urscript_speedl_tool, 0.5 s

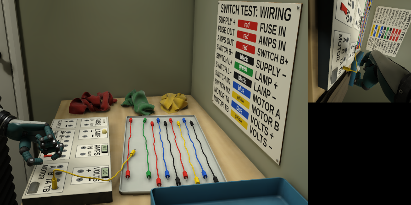R -268 403 733, 55 52 -66, 77 0 64, 11, tips 18 29 106, 18 65 107, 7 43 73, -10 41 64, -22 39 58. Base. Camera 503, 0 31 95, 100 0 0

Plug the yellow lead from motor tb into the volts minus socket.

speedl(in_tool([-0.089, 0.054, -0.082, 0.10, 0.28, 0.21]), a=5)
rq_move(227)
set_thumb([0.000, 0.000, 0.000])
set_index([0.000, 0.000, 0.000])
set_middle([0.000, 0.000, 0.000])
set_ring([0.000, 0.000, 0.002])
set_little([0.001, 0.000, 0.002])
set_base([0.000, 0.000, 0.000])
